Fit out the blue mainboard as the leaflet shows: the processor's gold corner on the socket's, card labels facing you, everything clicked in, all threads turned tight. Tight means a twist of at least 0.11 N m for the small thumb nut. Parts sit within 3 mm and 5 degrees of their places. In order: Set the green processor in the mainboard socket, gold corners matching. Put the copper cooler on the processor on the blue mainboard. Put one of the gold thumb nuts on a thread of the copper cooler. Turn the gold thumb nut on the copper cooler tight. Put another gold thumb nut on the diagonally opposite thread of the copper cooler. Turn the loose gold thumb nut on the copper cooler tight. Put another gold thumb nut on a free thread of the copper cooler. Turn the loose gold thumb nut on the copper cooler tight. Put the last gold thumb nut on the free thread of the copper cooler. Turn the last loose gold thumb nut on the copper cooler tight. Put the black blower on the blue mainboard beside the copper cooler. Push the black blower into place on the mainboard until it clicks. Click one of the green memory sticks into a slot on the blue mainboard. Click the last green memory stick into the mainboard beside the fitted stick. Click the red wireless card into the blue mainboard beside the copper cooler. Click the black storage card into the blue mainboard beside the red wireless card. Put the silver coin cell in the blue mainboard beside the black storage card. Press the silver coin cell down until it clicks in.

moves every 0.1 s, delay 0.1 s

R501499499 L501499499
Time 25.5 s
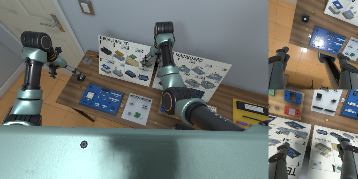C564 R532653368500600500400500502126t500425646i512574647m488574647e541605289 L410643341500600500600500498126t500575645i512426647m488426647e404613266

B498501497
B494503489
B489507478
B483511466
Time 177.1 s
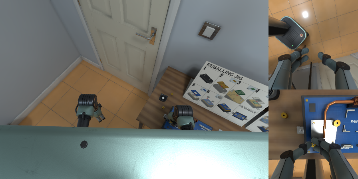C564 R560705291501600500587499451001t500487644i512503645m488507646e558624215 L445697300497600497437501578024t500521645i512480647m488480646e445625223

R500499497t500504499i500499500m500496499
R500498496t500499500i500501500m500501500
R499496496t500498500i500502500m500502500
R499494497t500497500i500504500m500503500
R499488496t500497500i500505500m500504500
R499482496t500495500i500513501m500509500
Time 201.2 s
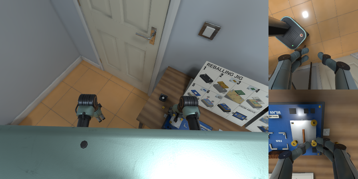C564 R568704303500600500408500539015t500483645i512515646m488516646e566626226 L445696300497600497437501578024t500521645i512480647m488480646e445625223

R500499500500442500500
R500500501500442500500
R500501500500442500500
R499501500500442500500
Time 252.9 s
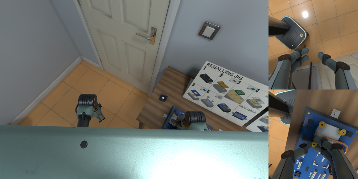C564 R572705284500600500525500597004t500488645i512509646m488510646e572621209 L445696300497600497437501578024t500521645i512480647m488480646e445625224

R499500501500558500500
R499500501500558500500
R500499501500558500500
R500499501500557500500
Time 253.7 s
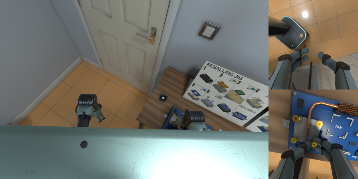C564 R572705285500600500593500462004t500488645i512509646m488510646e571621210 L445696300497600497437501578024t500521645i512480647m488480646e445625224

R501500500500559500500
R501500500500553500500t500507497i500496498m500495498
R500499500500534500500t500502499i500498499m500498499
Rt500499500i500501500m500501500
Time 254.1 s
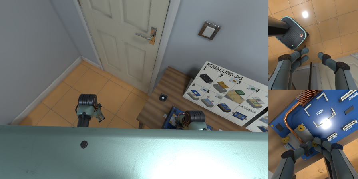C564 R572705285500600500534500406004t500489645i512510646m488510646e572621210 L445696300497600497437501578024t500521645i512480647m488480646e445625223

Rt500497500i500502500m500502500
Rt500496500i500503500m500503500
Rt500496500i500503500m500503500
R500500499t500498500
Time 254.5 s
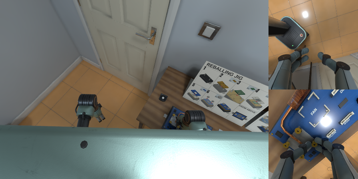C564 R572705285500600500524500403009t500486645i512512647m488513647e572621210 L445696300497600497437501578024t500521645i512480647m488480646e445625223

hold
R500499499500496500500i500501500
R499498499500477500500i500502500m500501500
R499497499500455500500t500499500
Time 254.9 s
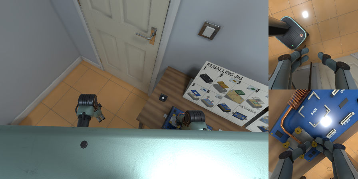C564 R572705285500600500526500403014t500484645i512514647m488515647e572621210 L445696300497600497437501578024t500521645i512480647m488480646e445625223

R499497499500444500500
R499498498500443500500
R499499498500443500500
R500500498500443500500
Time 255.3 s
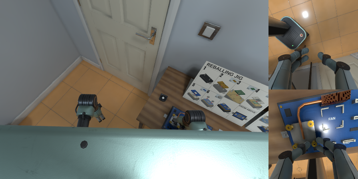C564 R572704285500600500585500447016t500483645i512516647m488516647e572621209 L445696300497600497437501578024t500521645i512480647m488480646e445625223

R500500498500442500500
R500500498500443500500
R500499499500444500500
R500499499500443500500
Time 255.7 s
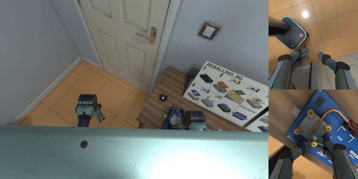C564 R572704284500600500596500529016t500483645i512516647m488516647e571621209 L445696300497600497437501578024t500521645i512480647m488480646e445625223

R501499498500442500500
R501500498500442501500
R501500499500442501500
R501499500500442500500
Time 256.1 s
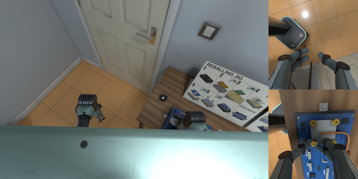C564 R572704284500600500542500591016t500483645i512516647m488516647e572621209 L445696300497600497437501578024t500521645i512480647m488480646e445625223

R501499500500443500500
R500499500500443500500
R500500500500443500500
R500499500500442500500
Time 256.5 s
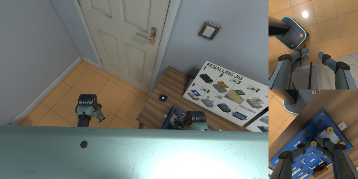C564 R572704284500600500459500591016t500483645i512516647m488516647e573621209 L445696300497600497437501578024t500521645i512480647m488480646e445625223

R501499500500443500500
R501499500500443500500
R500500500500442500500
R500500501500442500500
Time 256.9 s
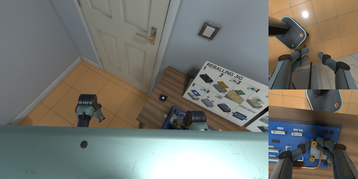C564 R573704284500600499404500529016t500483645i512516647m488516647e573621209 L445696300497600497437501578024t500521645i512480647m488480646e445625223

R499499501500442500500
R499500501500443500500
R499501500501443500500
R499501500501442500500
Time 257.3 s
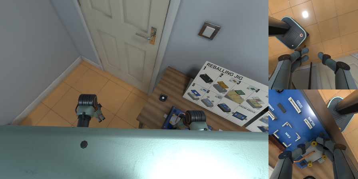C564 R573705285500600499415500447016t500483645i512516647m488516647e572621210 L445696300497600497437501578024t500521645i512480647m488480646e445625223

R499501500500444500500
R499500500500460500500
R500499500500481500500
hold
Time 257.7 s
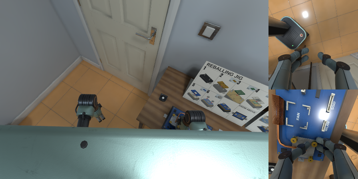C564 R572705285500600500475500403016t500483645i512516647m488516647e572621210 L445696300497600497437501578024t500521645i512480647m488480646e445625223

hold
Rt500501501i500498500m500498500
Rt500504501i500495500m500495500
Ri500495500m500495500
Rt500506500i500494500m500495500
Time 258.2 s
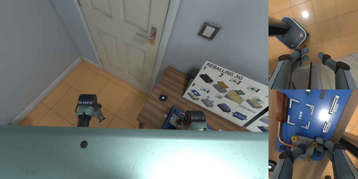C564 R572705285500600500479500402013t500484646i512514647m488514647e572621210 L445696300497600497437501578024t500521645i512480647m488480646e445625223

Rt500506500i500494500m500500499
Rt500501499i500494499
Rt500503499m500498499
Rt500506498i500496498m500494499
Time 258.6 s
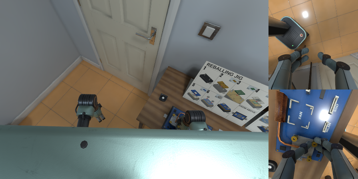C564 R572705285500600500479500402007t500487646i512510648m488514647e572621210 L445696300497600497437501578024t500521645i512480647m488480646e445625223

R499500499500501500500t500510496i500494497m500492498
R499500499500517500500
R500499499500540500500
R500499499500554500500t500509496i500493497
